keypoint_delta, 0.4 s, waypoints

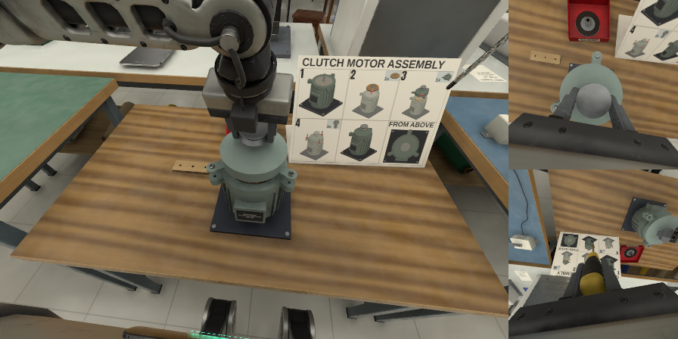R 295 17 247, 0 96 29, -96 9 -26, 29. L -1 242 281, 6 94 33, 98 0 -17, 53. Base. Head 6 51. Camera 490, 0 78 63, 100 0 0

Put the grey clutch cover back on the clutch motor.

R500500500473502492527497507 L501510499488501501508500497 B500500500
